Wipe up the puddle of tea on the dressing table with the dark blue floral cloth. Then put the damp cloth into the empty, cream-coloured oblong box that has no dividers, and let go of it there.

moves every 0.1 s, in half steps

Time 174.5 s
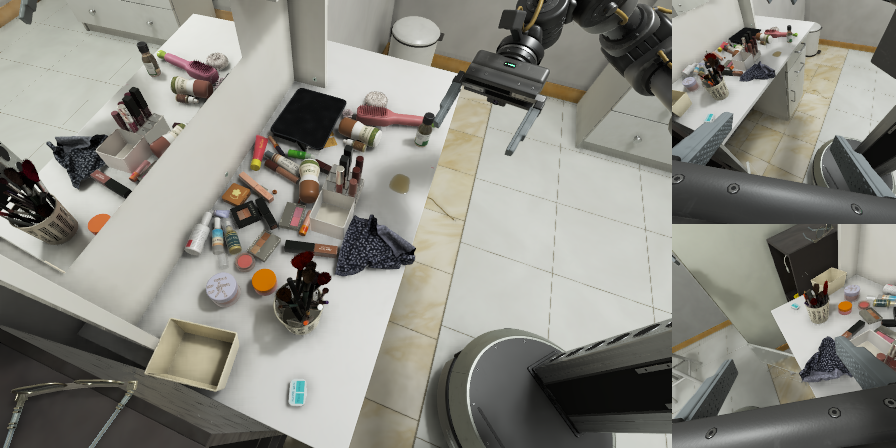C558 R557595350452546425419510558110e649589409 L571589211491553585597525494110e633569125

hold
R498506498500502500500
R493514495502506498500
R485530492504514498500
R474550485508522495500
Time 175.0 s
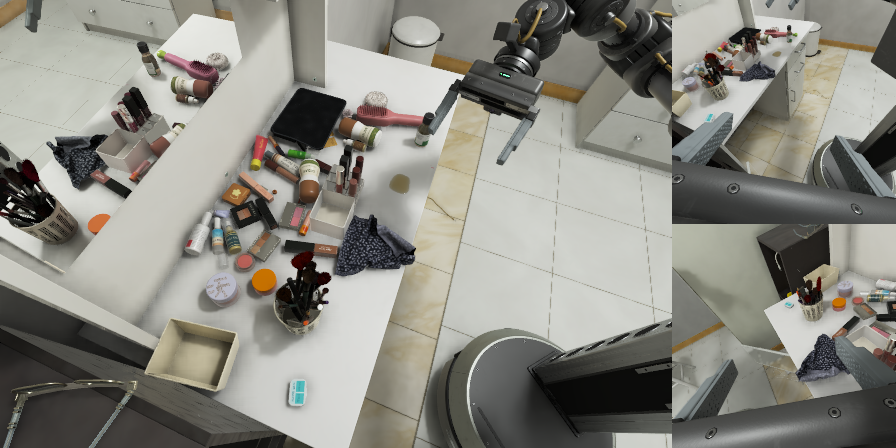C558 R554600349447548430424509564110e649591408 L570589211492553585597525494110e633569125

R468564481509526493500
R466572479509530493497e482516500
R464576480509532493500e474518501
R464576480509532493500e460516500
R466574481509532491500e452510503
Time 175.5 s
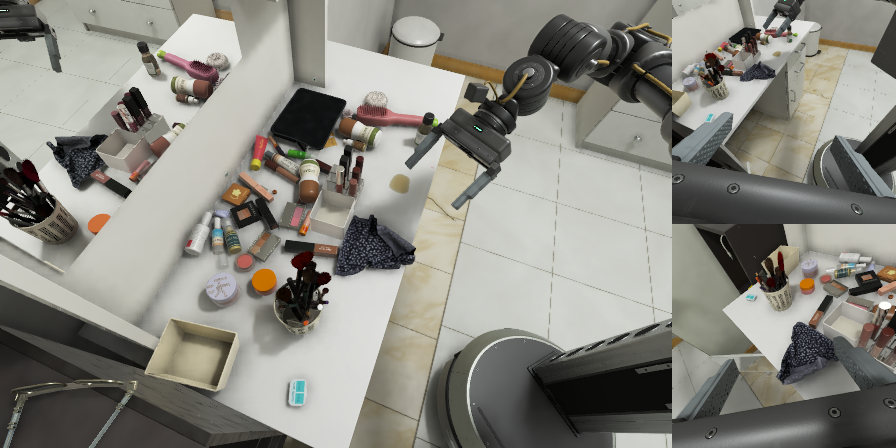C558 R545620343434557451445508583107e643595408 L571589211491553584597525494110e633569125

R466574481511532491500
R466574479511532493500
R466574479511532493497
R470572481509530493500
R472568483509528493500e398480491
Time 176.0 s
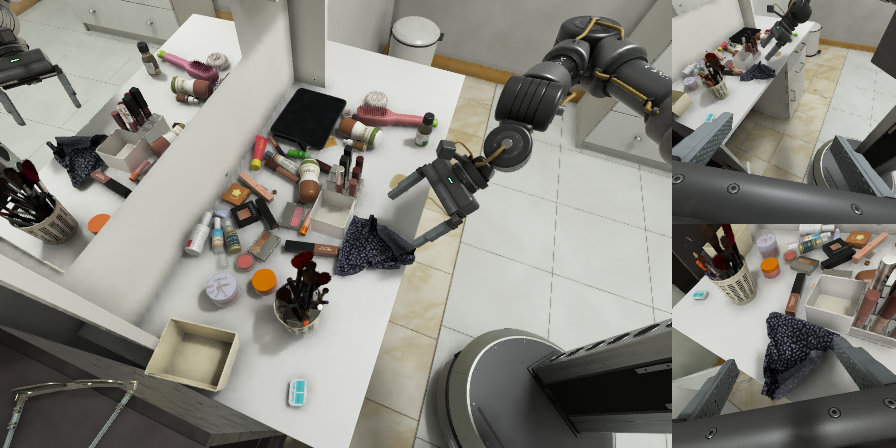C558 R536640338428566477472503596104e622592409 L570589211491553584597525494110e633569125

R477552488508522495500e412476489
R485534492506516495500
R494520497
hold
hold
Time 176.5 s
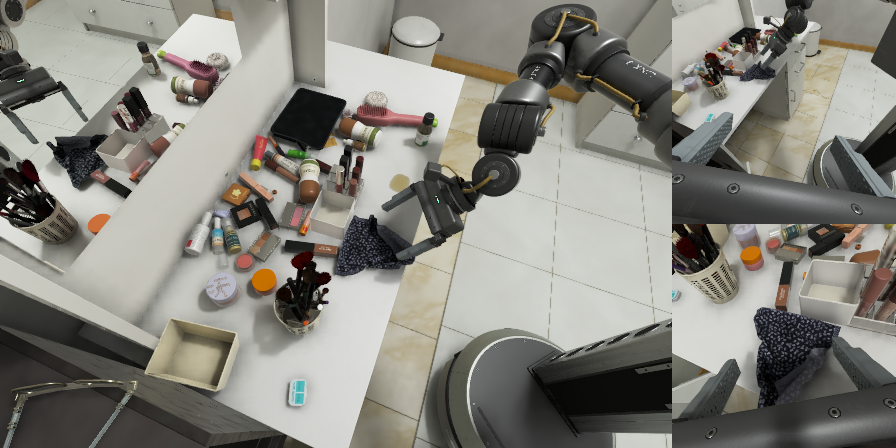C558 R533647337428568487482500598104e607588406 L570589211491553585597525494110e633569125

R502498500500500500500
hold
R500500498500500500497
R494504499
R486512499500500500491
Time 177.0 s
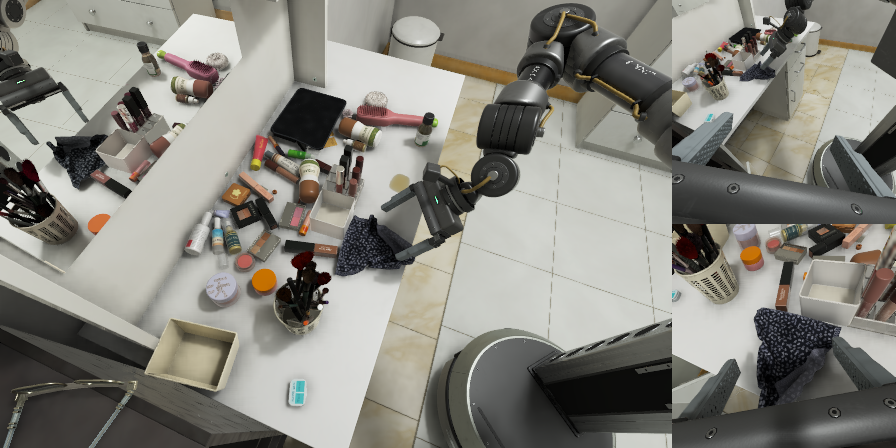C558 R532647336428568487482500598104e606587406 L571589211491553585597525494110e633569125

R474522499
R464532498500500500490
R464536498
R474532499
R482532500
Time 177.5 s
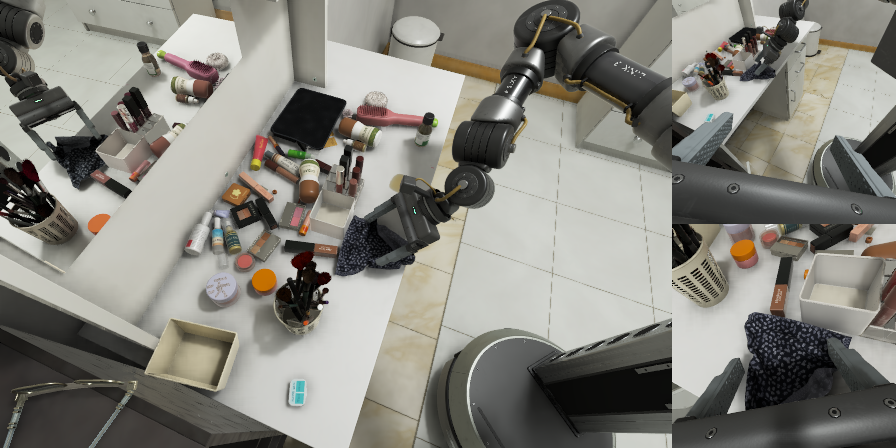C558 R524656336428568487482500598094e598586404 L570589211491553585597525494110e633569125

R488534499
R490534499
R494530499
R496520498
R500512500
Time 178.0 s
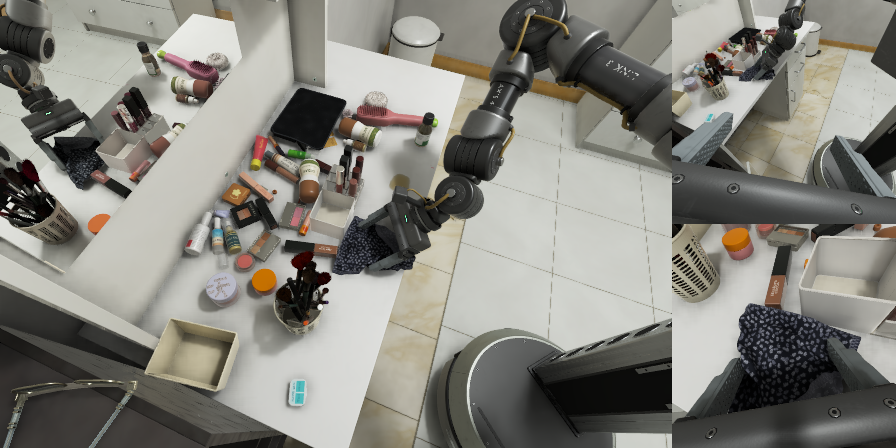C558 R521662336428568487482500598094e590581400 L571589211491553585597525494110e633569125

R502510500
R500508500
R500506502
hold
hold
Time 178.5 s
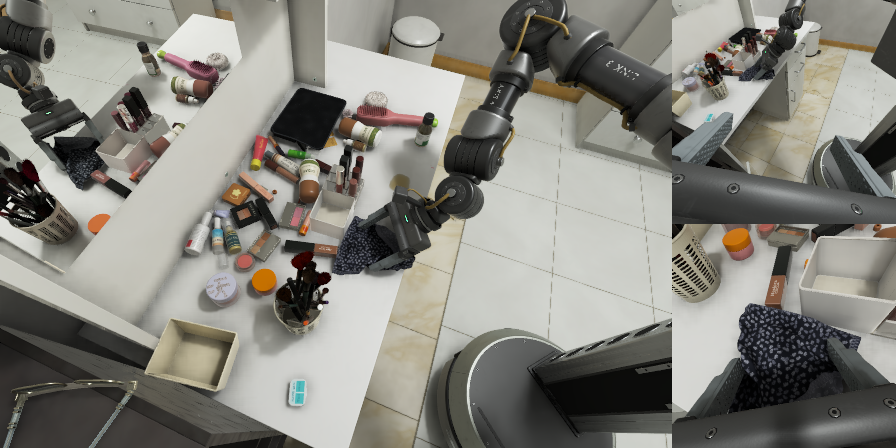C558 R521662336428568487482500598094e590581400 L571589211491553585597525494110e633569125

R500506500500500498460
R500506500500500498490
R500506500500500498490
R500506502500500498490
R502506502500500498490
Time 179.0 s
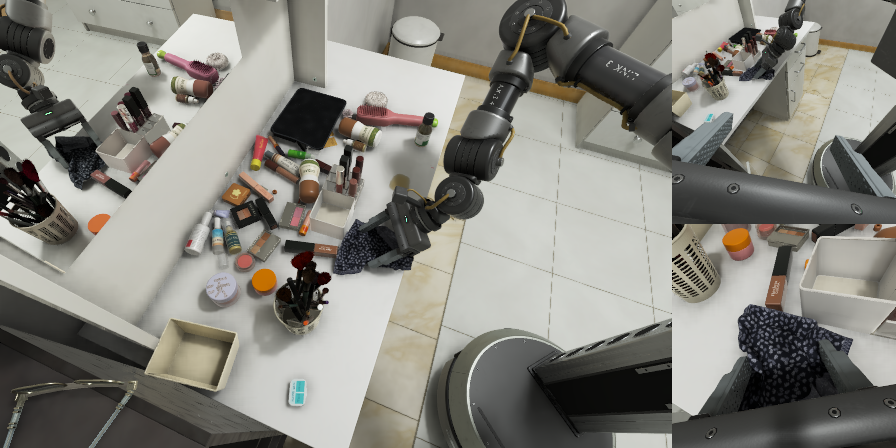C558 R521662336428568487482500598073e589581400 L571589211491553585597525494110e633569125

R502506502500500498490
R500504502500500498490
R500504502500500498490
R500506500500500498490
R502506500500500498490
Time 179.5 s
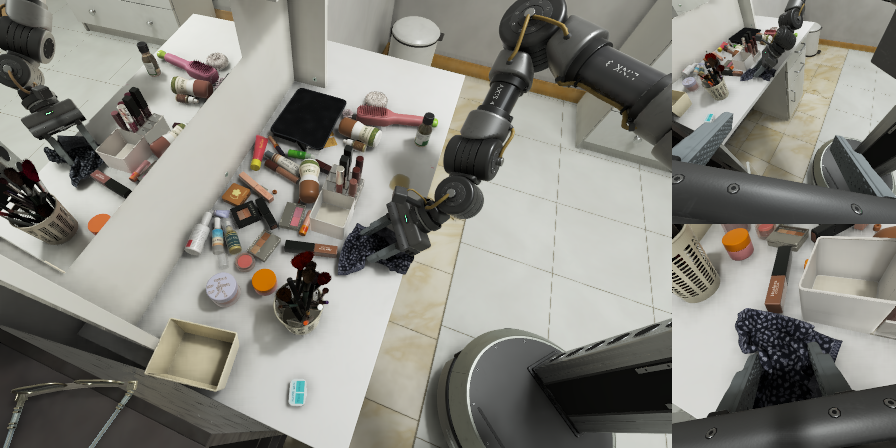C558 R521662336428568487482500598048e589581400 L571589211491553585597525494110e633569125

R502504502500500498490
R500506502500500498490
R500506500500500500490
R502506500500500500490
R502504502500500498490
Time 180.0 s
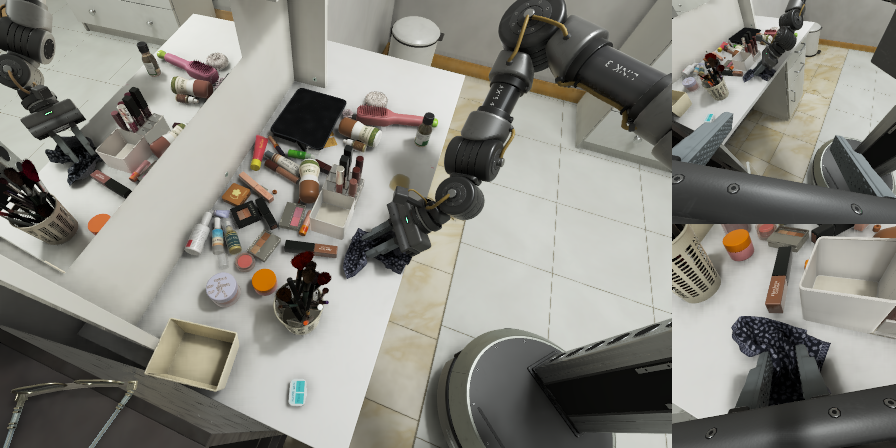C558 R521662336427567487482500598024e589581400 L571589211491553585597525494110e633569125

R500506502502500498490
R500506502500500498490
R500506502500500498491
R500504502500500498493
hold
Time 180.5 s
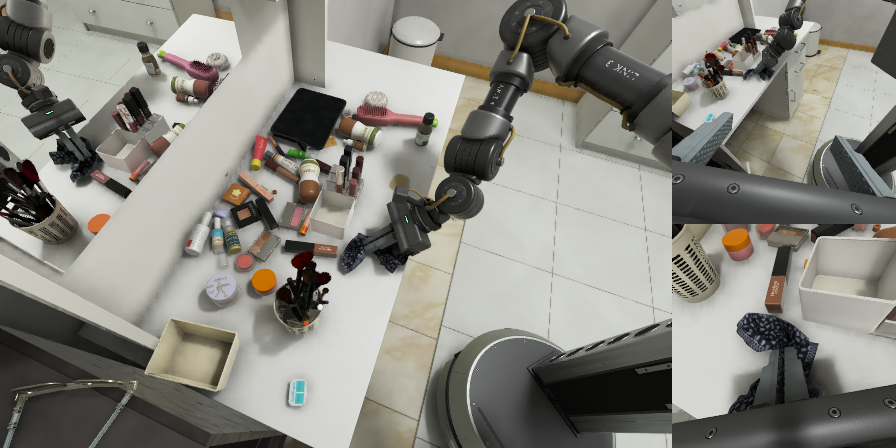C558 R521662336427568487482500598004e590581400 L571589211491553585597525494110e633569125

R500506500
hold
hold
hold
hold
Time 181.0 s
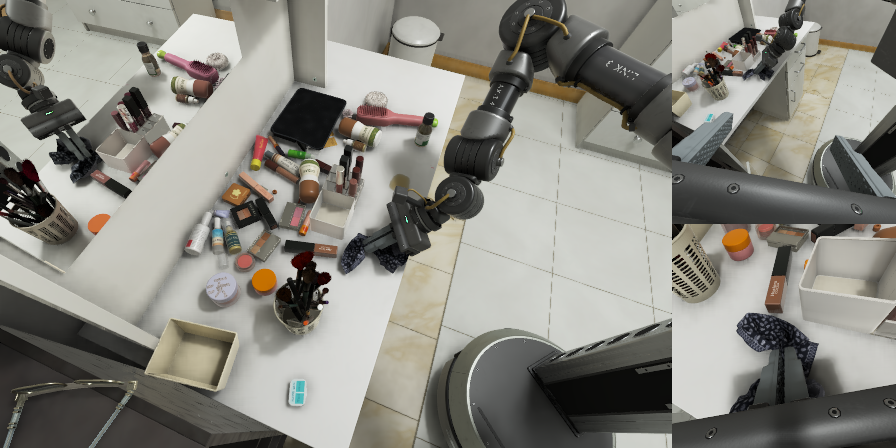C558 R521662336427568487482500598004e589581400 L571589211491553585597525494110e633569125

hold
hold
hold
R502504502
hold
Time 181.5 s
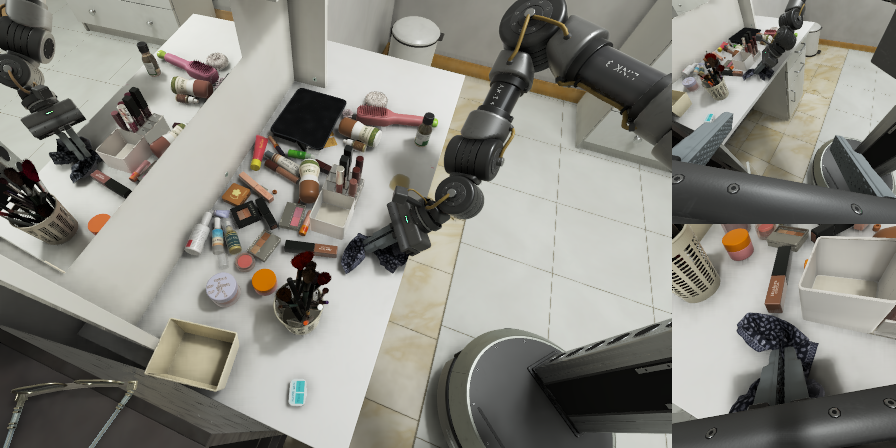C558 R521662336427568487482500598004e590581400 L571589211491553585597525494110e633569125

R500506500
hold
hold
hold
hold
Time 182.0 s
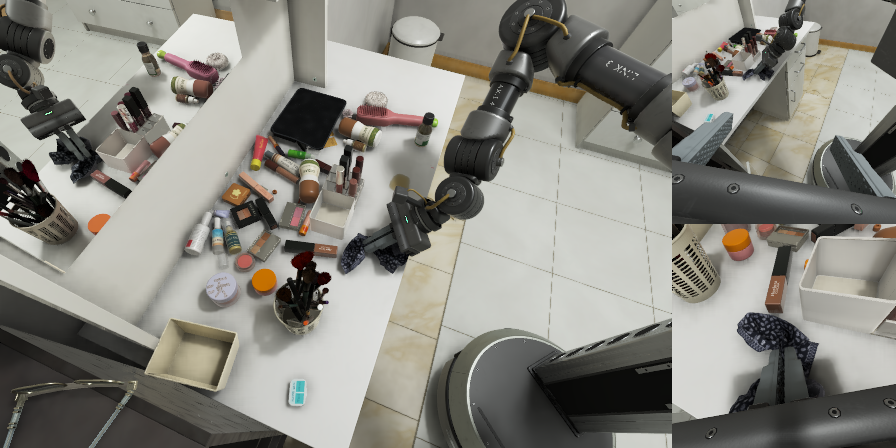C558 R521662336427568487482500598004e589581400 L571589211491553585597525494110e633569125

hold
hold
hold
R502504502
hold
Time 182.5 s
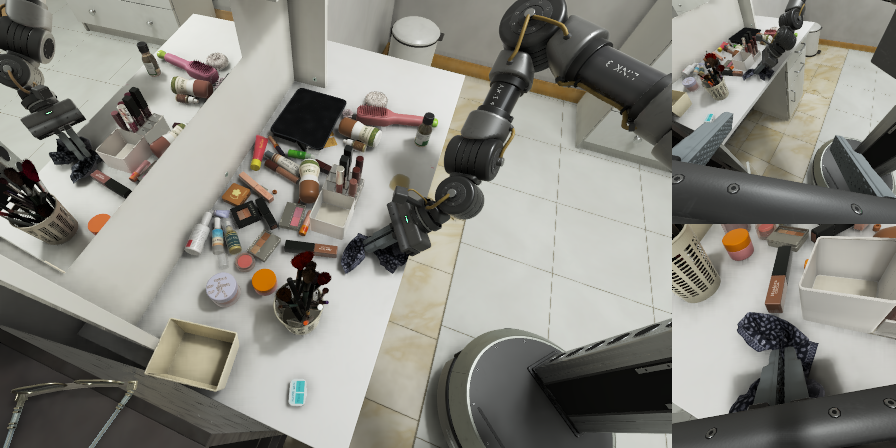C558 R521662336427568487482500598004e590581400 L571589211491553585597525494110e633569125

R500506502
hold
hold
hold
hold
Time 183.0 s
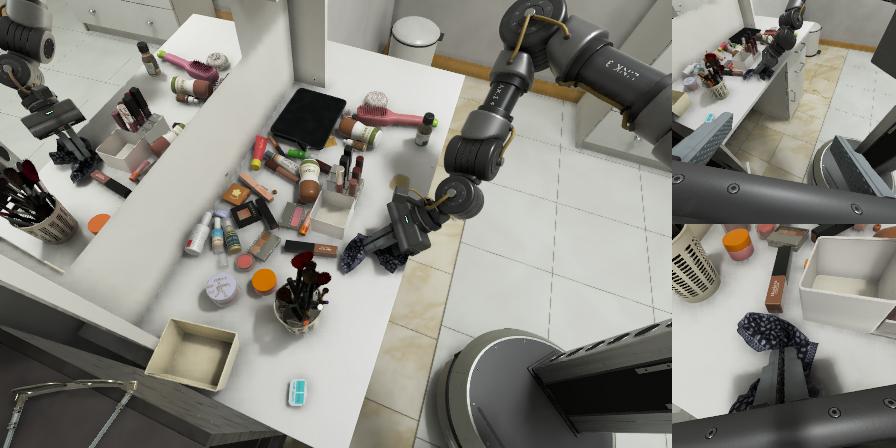C558 R521662336427568487482500598004e590581400 L571589211491553585597525494110e633569125

hold
hold
hold
hold
hold
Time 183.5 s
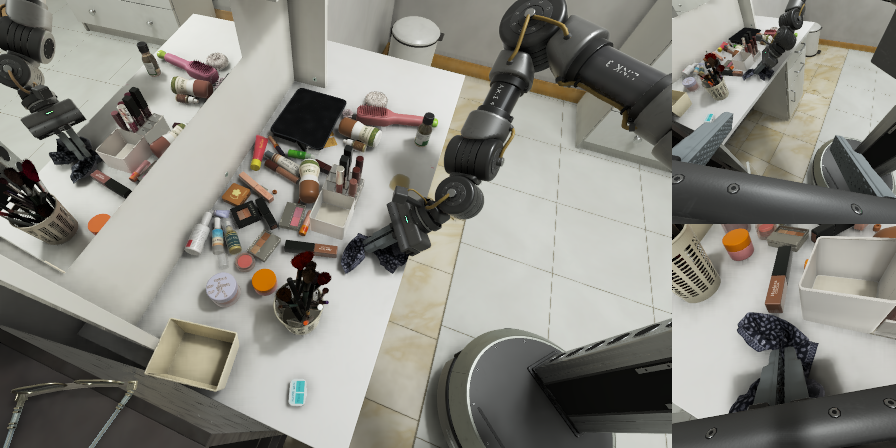C558 R521662336427568487482500598004e590581400 L571589211491553585597525494110e633569125

hold
hold
R503492506500504498500
R505482514500508498500
R511464527500514500495e536502516
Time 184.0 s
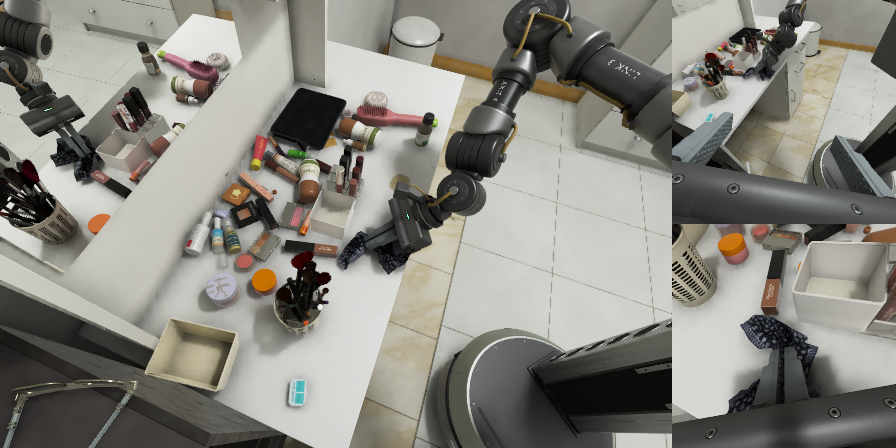C558 R522660338427568490486500599004e592581401 L570589211492553585597525494110e633569125

R521452544502520500500e544494521
R531458567502526498500e557494524
R537470583500530500500e569492523
R540484592500530500500e579498524
R542498590502528500500
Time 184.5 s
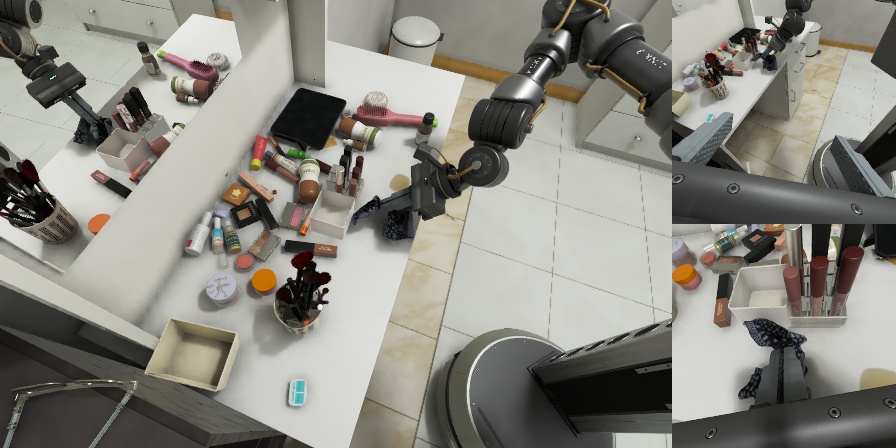C558 R531651358428569508511500599003e609580408 L570589211492553585597525494110e633569125

R537510583502526500500
R531522569500522500500
R526534554e563524503
R518538538500504500500e555532502
R513534525e540532500
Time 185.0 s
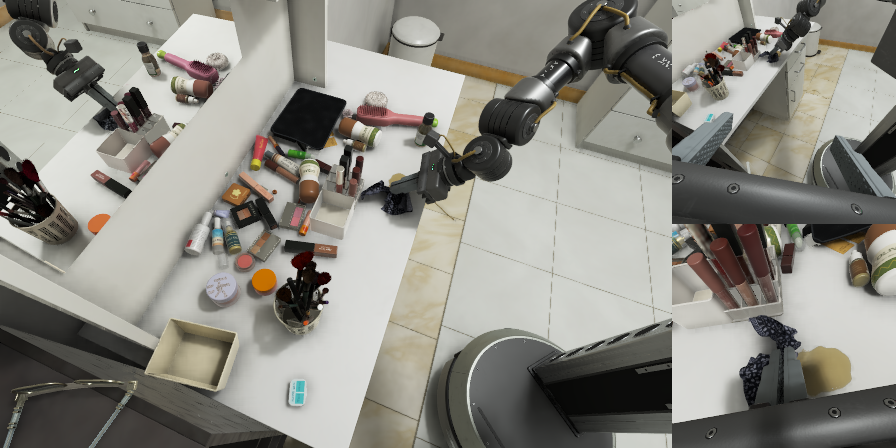C558 R538659373429569517523499597003e626584410 L571589211491553585597525494110e633569125

R507526513
R505514506
hold
hold
hold
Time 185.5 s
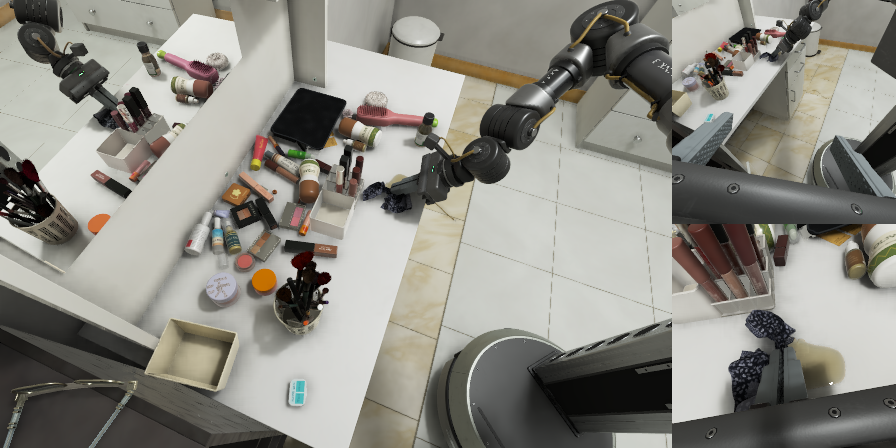C558 R539662375429569517523499597003e630588410 L570589211491553585597525494110e633569125

R497500506
R488502523
R492504543
R508504561
R527504566498500502500
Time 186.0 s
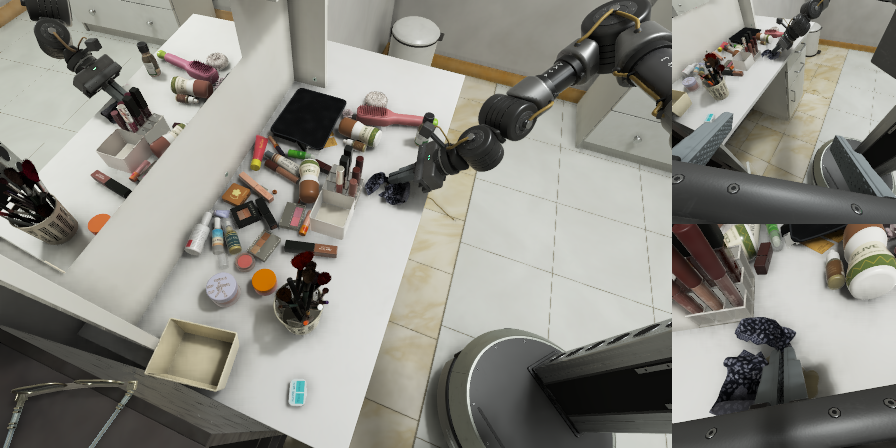C558 R539662385429569517523500597003e634586410 L570589211492553585597525494110e633569125

R540504554
R543504530
R538504496
R524506463
R506506439
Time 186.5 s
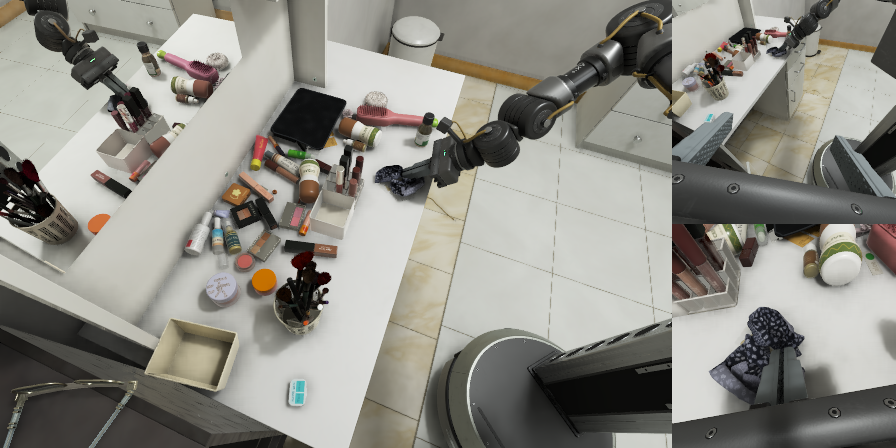C558 R548662385428568517523500597003e646586409 L571589211491553585597525494110e633569125

R487504429500500498500
R469506435
R463506458
R467504489
R478504522
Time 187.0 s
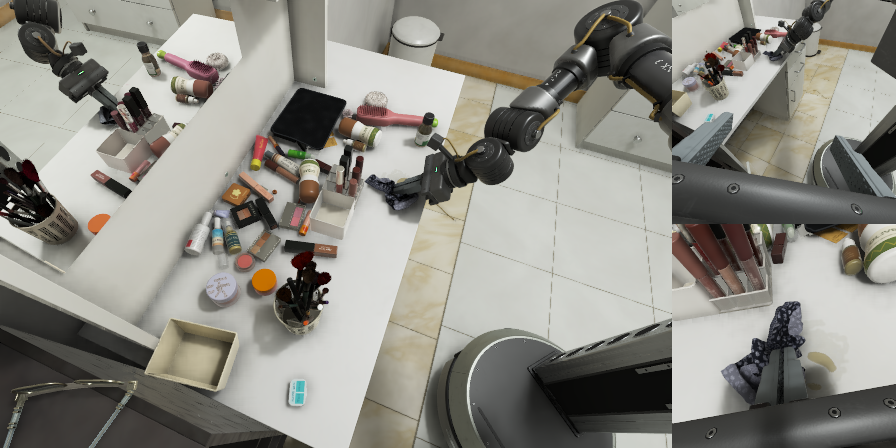C558 R540662375429568517523500597003e632588410 L571589211491553585597525494110e633569125

R493506553
R513504567
R531504567
R541506548
R542506518
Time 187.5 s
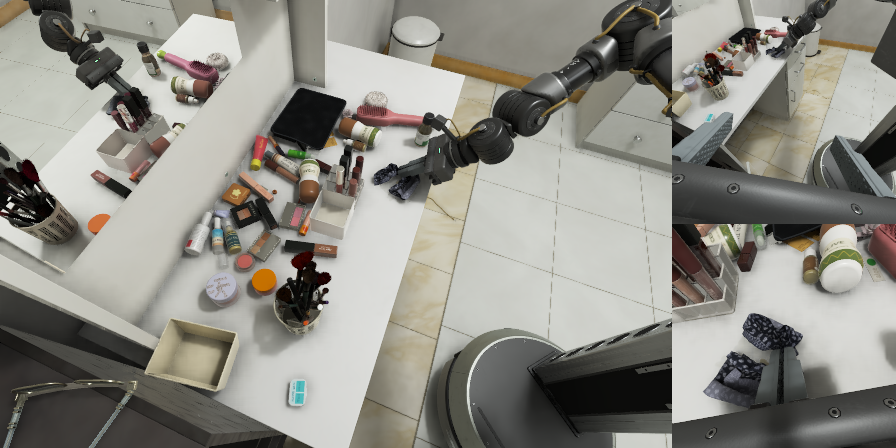C558 R545662389428568517523501597003e643584410 L571589211491553585597525494110e633569125

R535506486
R520506456
R501506436
R481506430
R468506443
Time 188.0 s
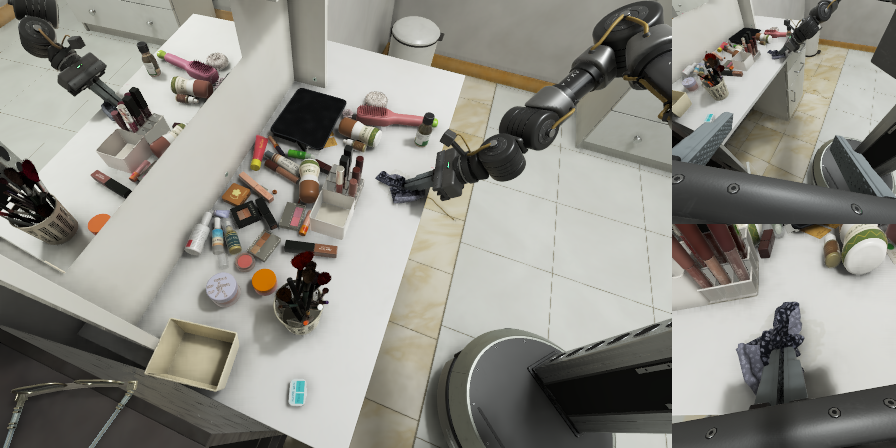C558 R547662376428568517524500597003e641588410 L571589211491553585597525494110e633569125

R462504466
R468504497
R481506534
R500504558
R521504570
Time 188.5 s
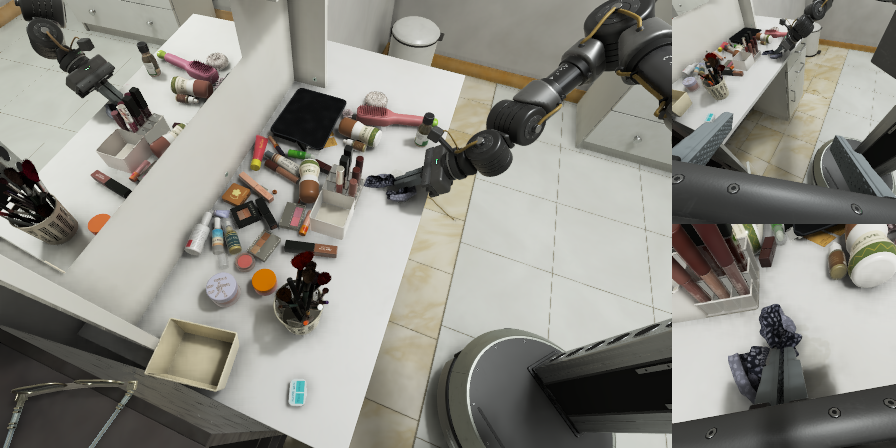C558 R542662380429568517523501597003e635585411 L570589211491553585597525494110e633569125

R534504561
R542506540
R541506510
R532504475
R513506448
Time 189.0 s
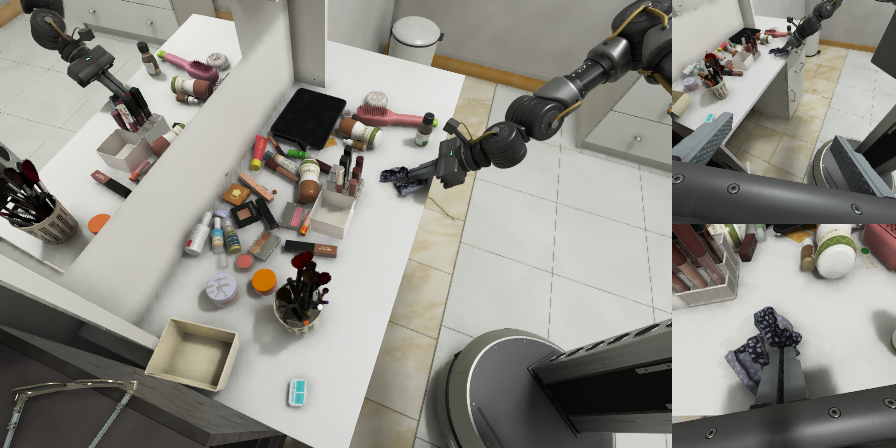C558 R551662385428568517524500597003e647584410 L571589211491553585597525494110e633569125

R493506430
R477506432
R464506447
R467504469
R480504486
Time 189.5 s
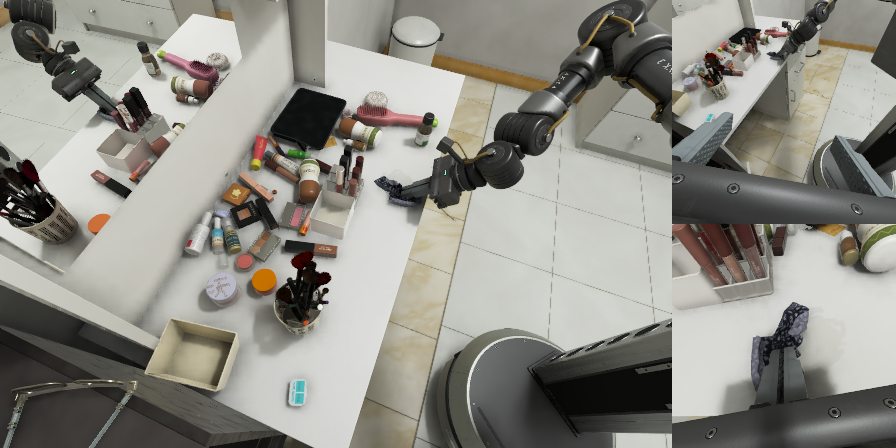C558 R545662372429568517523500597003e634587410 L571589211491553585597525494110e633569125

hold
hold
hold
R498494498
R495486494500498498500
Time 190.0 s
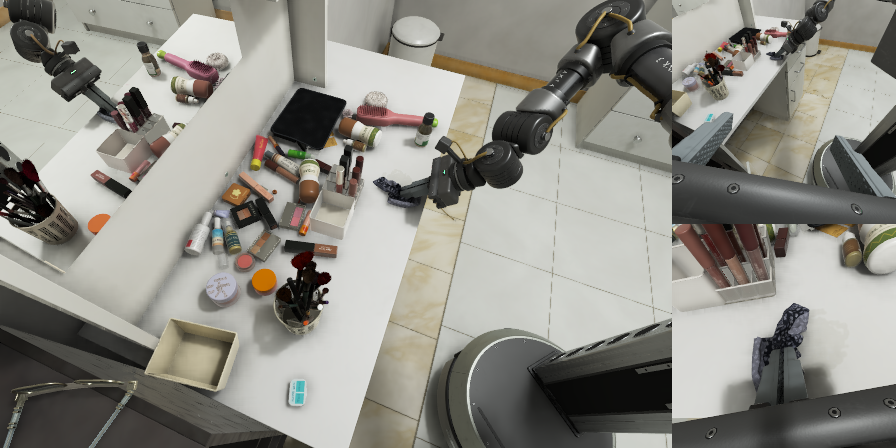C558 R545662372429568517523500597003e632586410 L571589211491553585597525494110e633569125

R489470489
R486454483500496498500
R477444472500494498500
R470444463
R466456459500496498500
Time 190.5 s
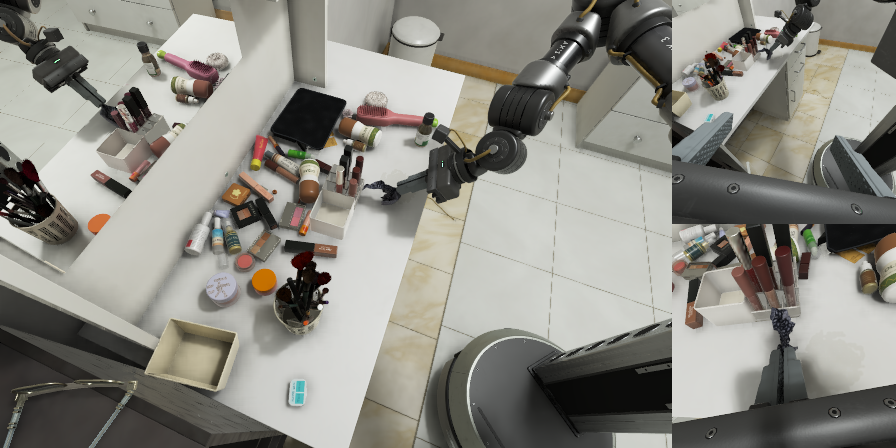C558 R540650366429569514519500598003e620573410 L571589211491553585597525494110e633569125

R466470461500496498500
R473480471
R484488482500498500500
hold
R500498498
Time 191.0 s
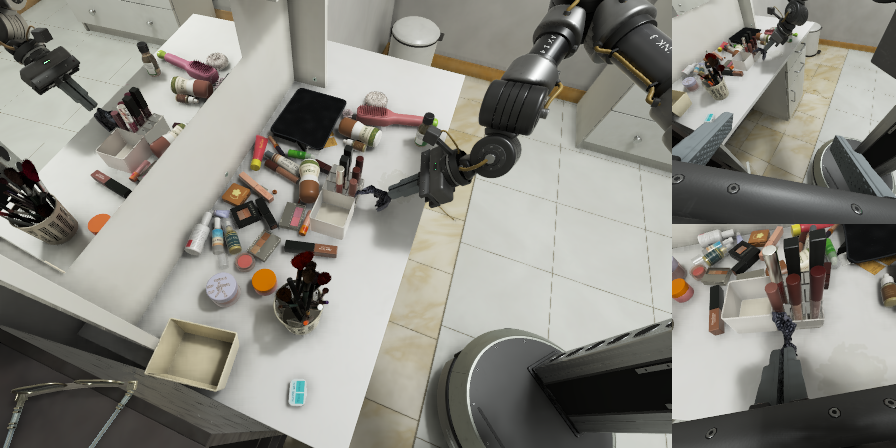C558 R534645360429570512516500599003e608571408 L570589211492553585597525494110e633569125

hold
R500500500
hold
hold
hold
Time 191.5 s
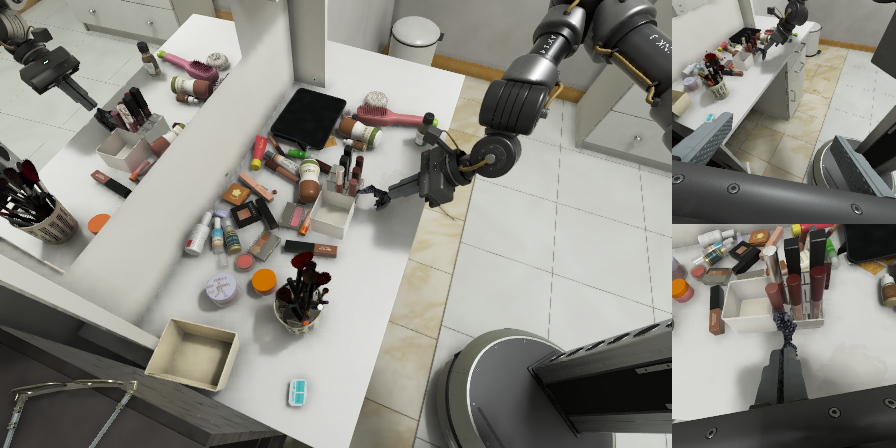C558 R534645360429570511516500599003e608571408 L570589211491553585597525494110e633569125

hold
hold
hold
hold
hold
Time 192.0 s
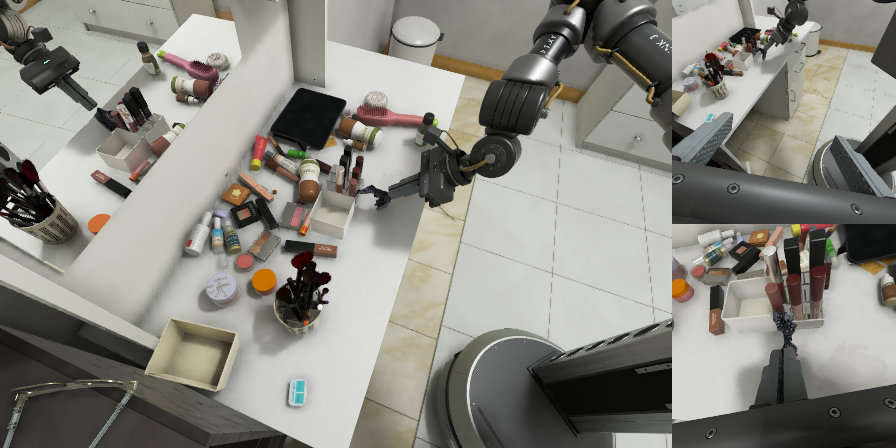C558 R534645360429570512516500599003e608571408 L570589211491553585597525494110e633569125

hold
hold
hold
hold
hold
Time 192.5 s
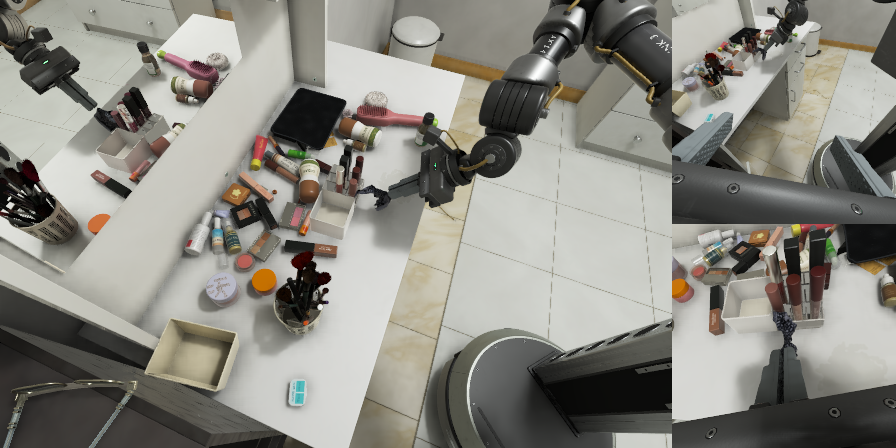C558 R534645360429570511516500599003e608571408 L570589211491553585597525494110e633569125

hold
Re502514502
Re504526504
Re506526503
Re506522501
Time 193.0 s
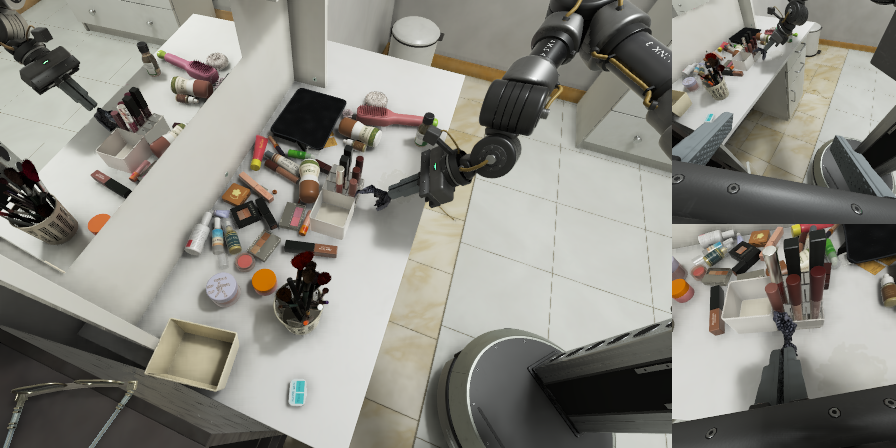C558 R534645360429570511516500599003e609575408 L570589211491553585597525494110e633569125

Re504524500
Re504526500
Re506528499
Re506528497
Re504528498
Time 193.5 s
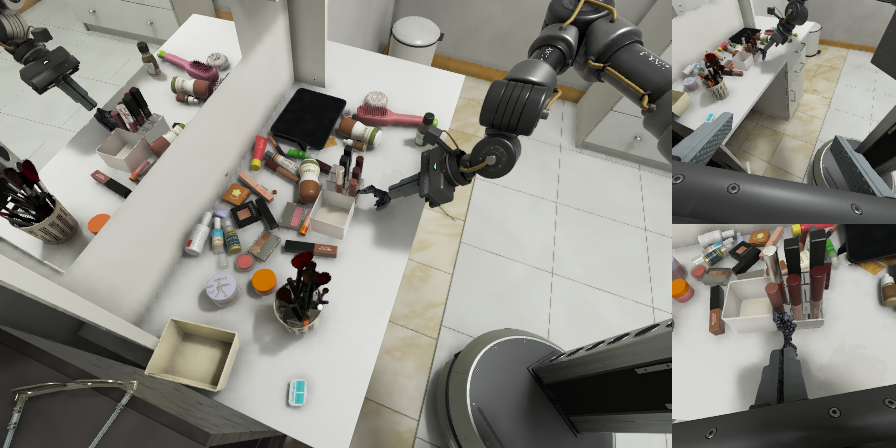C558 R534645360429570512516500599003e610582408 L570589211491553585597525494110e633569125

R499498492e489518495
R496494480500496500500e477500492
R491490457502492500500e446484486
R487486431502486500500e415474475
R485484435500486500500e421468472
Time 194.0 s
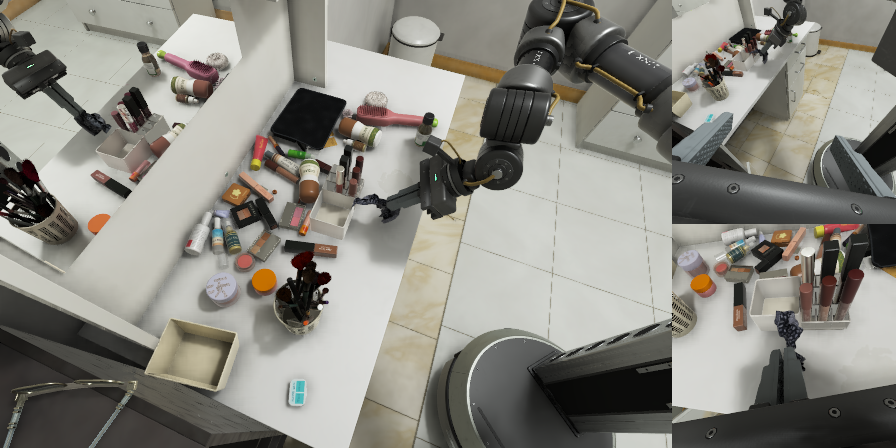C558 R532642349428569507509500600003e599581405 L571589211491553584597525494110e633568125

R494494460500492500500
R498494478500496500500
R498494484498496500500
R498496484
R496496482500496500500
